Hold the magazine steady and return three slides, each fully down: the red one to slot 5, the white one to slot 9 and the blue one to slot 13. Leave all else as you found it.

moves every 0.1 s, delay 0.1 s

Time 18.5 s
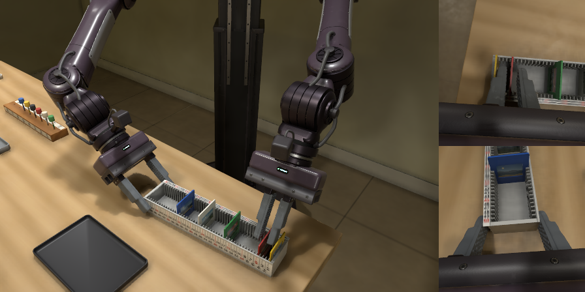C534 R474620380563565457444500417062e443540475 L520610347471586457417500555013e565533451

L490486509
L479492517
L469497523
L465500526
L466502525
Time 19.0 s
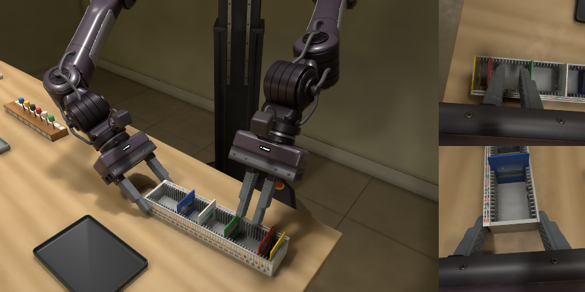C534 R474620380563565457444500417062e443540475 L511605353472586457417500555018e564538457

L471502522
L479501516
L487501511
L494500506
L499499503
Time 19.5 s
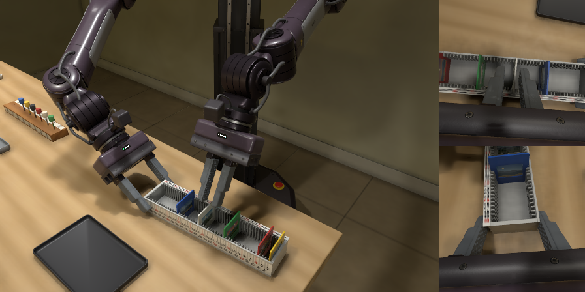C534 R474620380563565457444500417062e443540475 L497606363472586457417500555018e560541462

hold
hold
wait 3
L501499500
hold
L501499501
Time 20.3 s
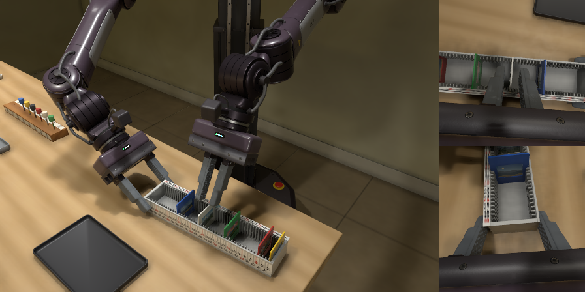C534 R474620380563565457444500417062e443540475 L496606363472586457417500555018e560541463

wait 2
L501503501
L501507501
L500510500
L500511500
L500509500
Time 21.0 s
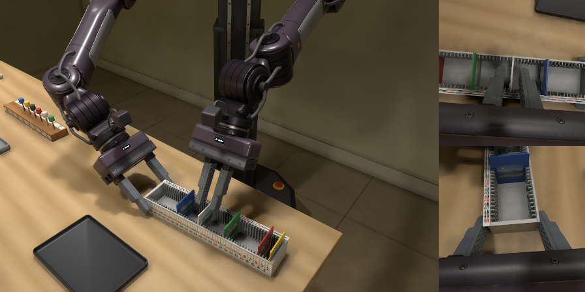C534 R474620380563565457444500417062e443540475 L496609363472586457417500555018e559540462

L501505500
L501502501
hold
hold
L501499502500500500482
hold
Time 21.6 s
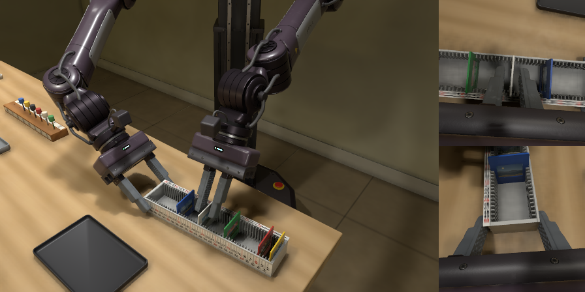C534 R474620380563565457444500417062e443540475 L496612363472586457417500555018e558539461

hold
hold
hold
hold
hold
hold
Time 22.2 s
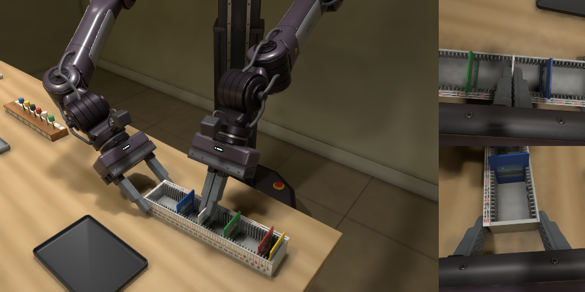C534 R474620380563565457444500417062e443540475 L496613363472586457417500555001e558539461

L501492501
L501485501
L502479501
L503475500
L508473496
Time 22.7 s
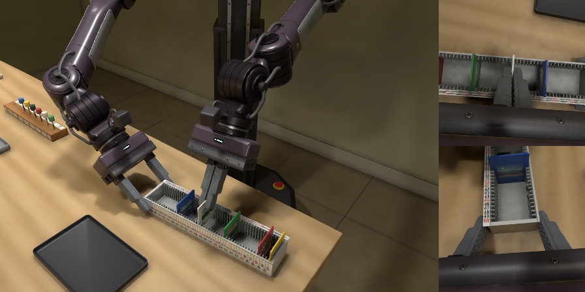C534 R474620380563565457444500417062e443540475 L496607363472586457417500555001e559540462

L516474491
L528483483
L538494476
L537504477
L529510483500500501500
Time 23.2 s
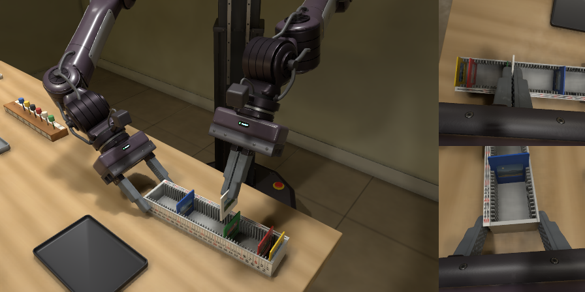C534 R474620380563565457444500417062e443540475 L508597356472586457417501555001e563539460

L517514491
L507514498
L502508501
hold
hold
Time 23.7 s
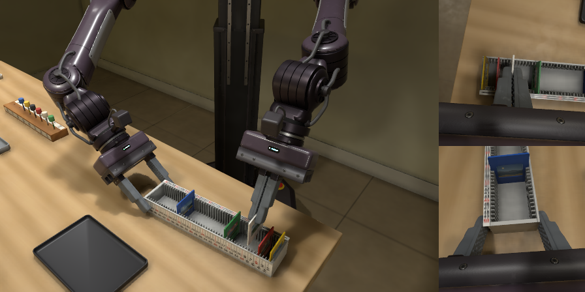C534 R474620380563565457444500417062e443540475 L516604350471586457417500555001e565537456

hold
hold
L500499502
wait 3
L500500501
L499501500
L499502500
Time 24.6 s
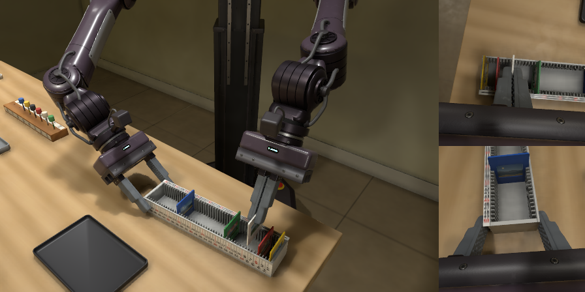C534 R474620380563565457444500417062e443540475 L516604350471586457417500555001e565537456

L500502501
L501503502
L501503502
L501502502
hold
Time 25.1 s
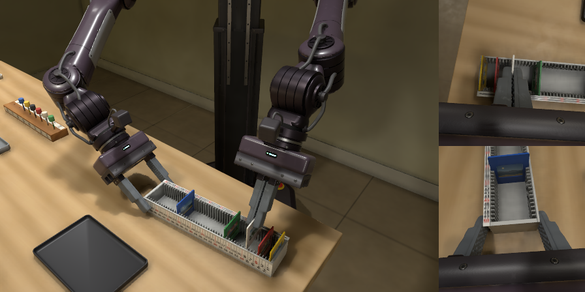C534 R474620380563565457444500417062e443540475 L516606350471586457417500555001e564536455

hold
L501503501
L501508501
L501510501
L501510502
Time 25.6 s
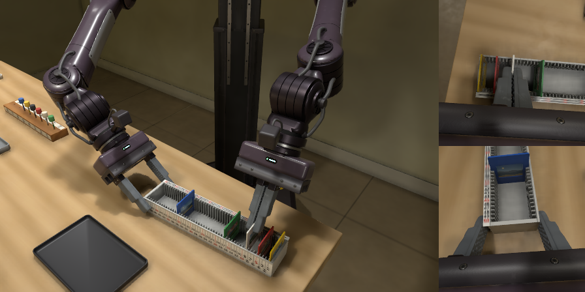C534 R474620380563565457444500417062e443540475 L516609350471586457417500555001e564536454

L501508502
L501505501500500500512
L501502501
L501500502
hold
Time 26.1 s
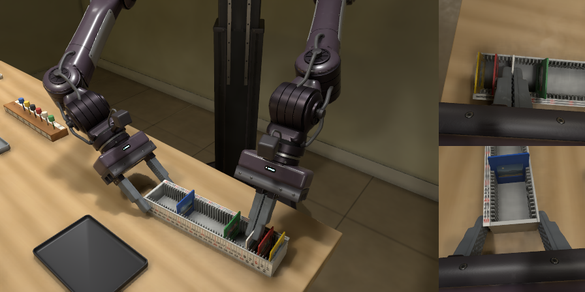C534 R474620380563565457444500417062e443540475 L516613350471585457417500556004e563534453

hold
hold
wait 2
L501493502
L501487502
L501484501
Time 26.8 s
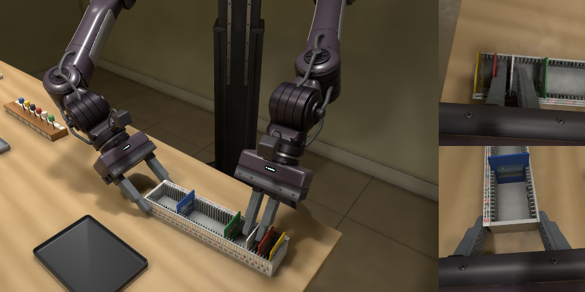C534 R474620380563565457444500417062e443540475 L516613350471586457417500556013e563535453

L499482502500500500505
L490485508
L480490515
L471496521
L467500524
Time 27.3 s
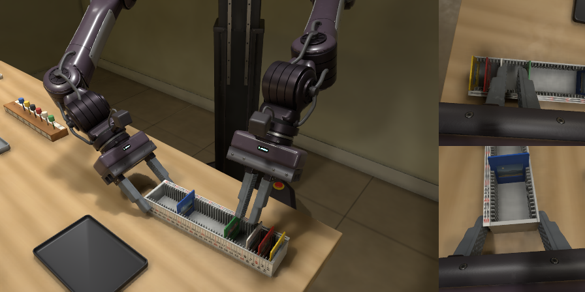C534 R474620380563565457444500417062e443540475 L511605353471586457417500556018e563538457

L466502526
L467502525
L470501522
L475501519
L482501514
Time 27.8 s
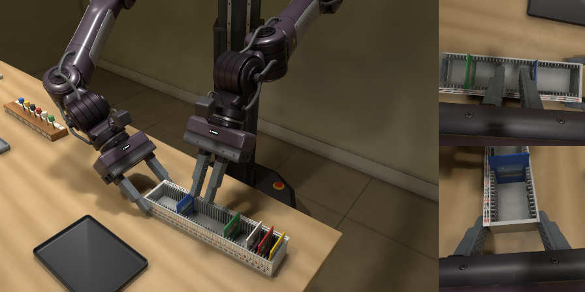C534 R474620380563565457444500417062e443540475 L493606366471586457417500555018e558541464

L488500510
L495500506
hold
hold
hold
hold
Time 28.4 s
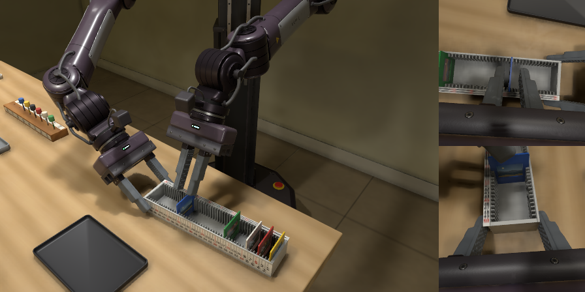C534 R474620380563565457444500417062e443540475 L486606370471586457417500555018e556542466

L501503500
L501507499
L501509499
L501510500
L500508501
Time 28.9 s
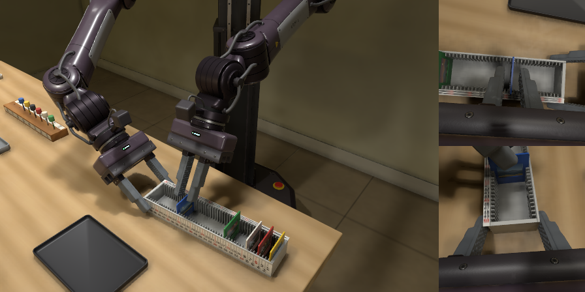C534 R474620380563565457444500417062e443540475 L487610370471586457417500556018e555541465

L500505501
L501502501
hold
L502500501500500500482
hold
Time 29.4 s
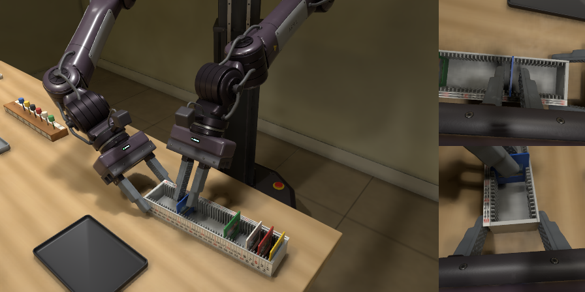C534 R474620380563565457444500417062e443540475 L486612370471586457417500556018e554540464

hold
hold
hold
hold
hold
hold
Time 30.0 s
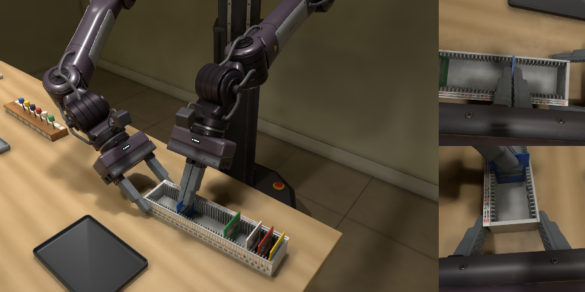C534 R474620380563565457444500417062e443540475 L486612369471586457417500556001e554540464

L501492501
L501485501
L501479501
L502475501
L507473497
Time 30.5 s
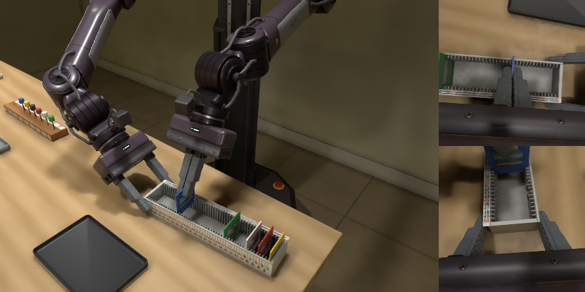C534 R474620380563565457444500417062e443540475 L486606369471586457417500556001e555541465

L515474492
L527483484
L536493477
L540498475
L539500476
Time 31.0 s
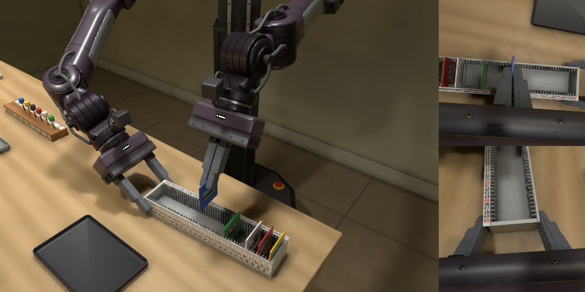C534 R474620380563565457444500417062e443540475 L499597361471586457417500556001e559541464

L531505481
L522511488
L511514495
L503513499
L501507501
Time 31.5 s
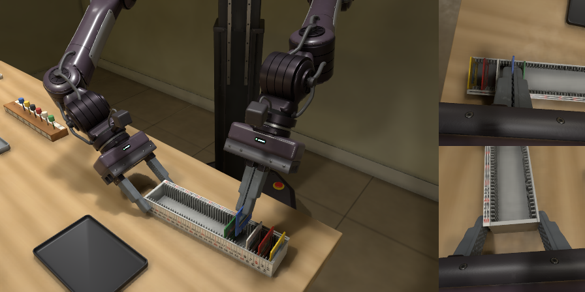C534 R474620380563565457444500417062e443540475 L511602353471586457417500556001e563538458

hold
L501499502500499500500
hold
hold
hold
L500500501
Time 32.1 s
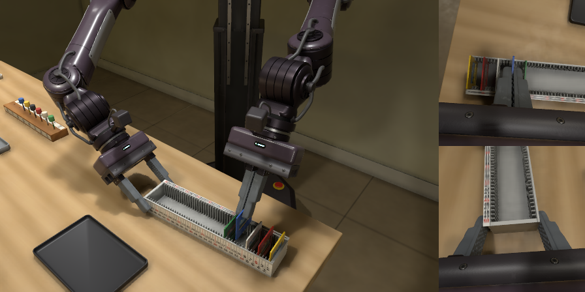C534 R474620380563565457444500417062e443540475 L511604353471586457416500555001e562538458

L500502500
L500502500
L500502501
L500503501
L501503501
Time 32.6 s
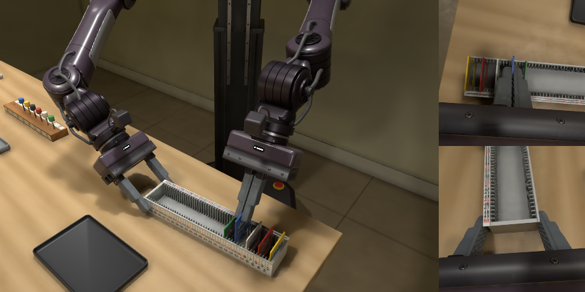C534 R474620380563565457444500417062e443540475 L511605353471586457416500555001e562538457

L501501501
hold
hold
L501503502
L501508502
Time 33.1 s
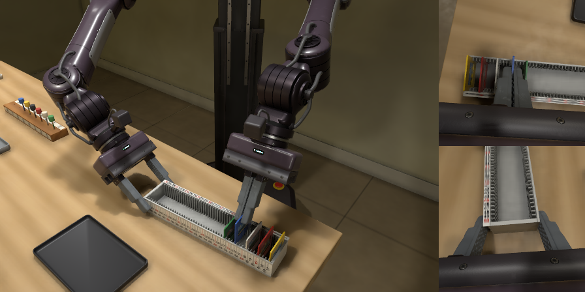C534 R474620380563565457444500417062e443540475 L511606353471586457416500555001e562537457

L501511501
L501510501
L501508502
L501505502499501500512
L501502501
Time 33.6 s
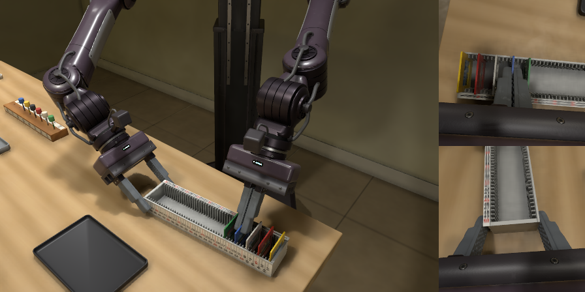C534 R474620380563565457444500417062e443540475 L511612353471586457417500555001e561536455

L501500501500500500500
hold
hold
hold
hold
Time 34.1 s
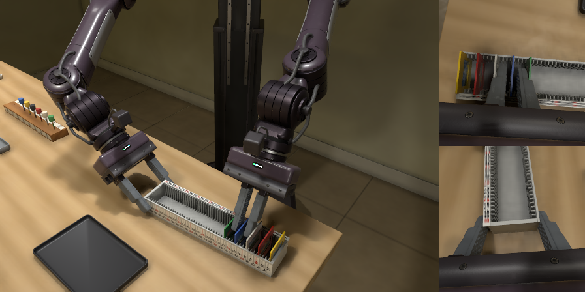C534 R474620380563565457444500417062e443540475 L511613353471586457417500555013e561536455

hold
hold
R500499501500500500528 L501493502
L501488502
R501498502 L501484501
R501498502 L502481502500500500540
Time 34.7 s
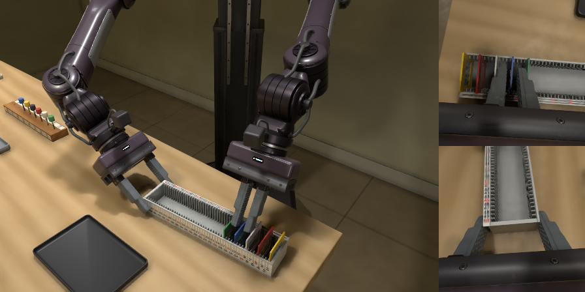C534 R474620379563565457444500417062e443540475 L511610353471586457417500555013e561537456

L506477508500500500540
R500498502 L510476515500500500540e513510514
R497494505 L514478522500500500540
R492490508 L516480524500500500540
R486483511 L513484521500500500530
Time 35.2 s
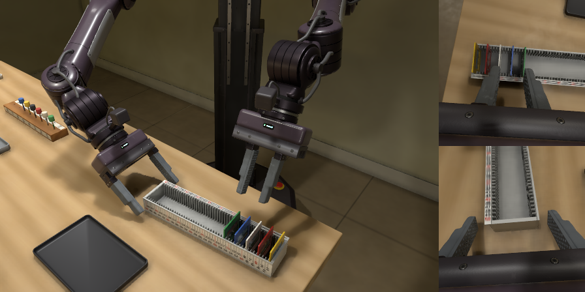C534 R473618381563565457444500417090e442540476 L516598360472586457417500555037e567542464

R481476513 L509489515
R481474513 L505494508
R484475512
R489479509
R492484507
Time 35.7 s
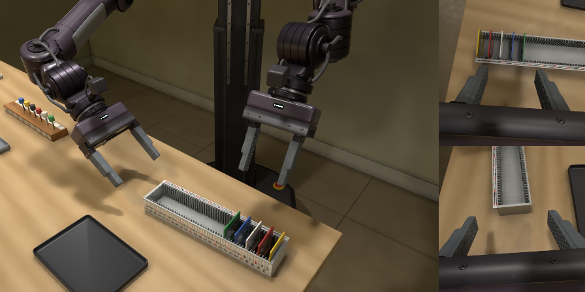C534 R464607386563565457444500417090e438544486 L519594365472586457417500555060e570546471

R496491504
hold
R501499501
hold
hold
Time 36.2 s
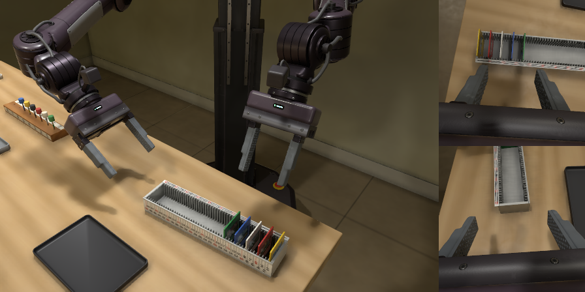C534 R461603388563565457444500417090e436544488 L519594365472586457417500555060e570546471

hold
hold
hold
hold
hold
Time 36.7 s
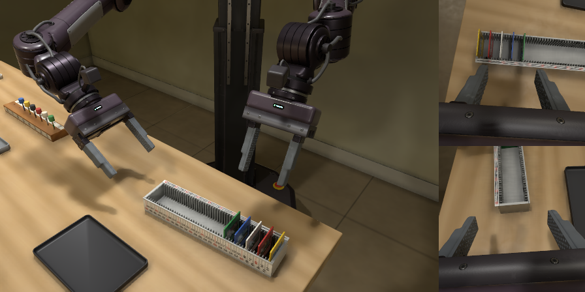C534 R461603388563565457444500417090e436544488 L519594365472586457417500555060e570546471

done
